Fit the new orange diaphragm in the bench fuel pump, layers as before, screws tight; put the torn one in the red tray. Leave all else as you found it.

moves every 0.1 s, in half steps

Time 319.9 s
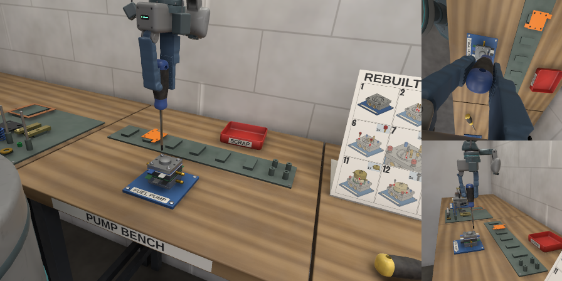C525 R480539394500600500550500587031e434412337

hold
R498500497
R498504497
R496510498500492500500
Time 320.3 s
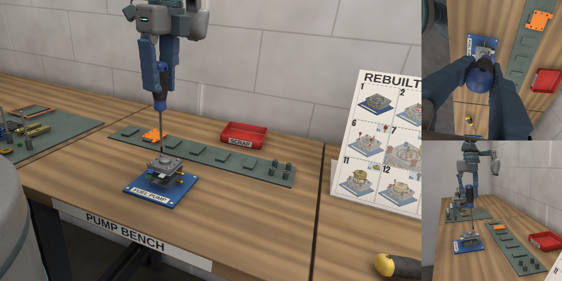C525 R480540393500600500550500587031e434412337

R494506501500452500500
R492500502502408499500
R489496500502384499500
R489498496502380500500
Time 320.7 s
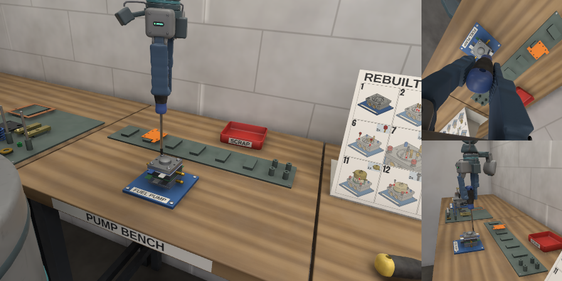C525 R478541393500600500488500599031e434412337

R490498496500378500500
R493498494500378500500
R493496492500378500500
R493496489500378500500
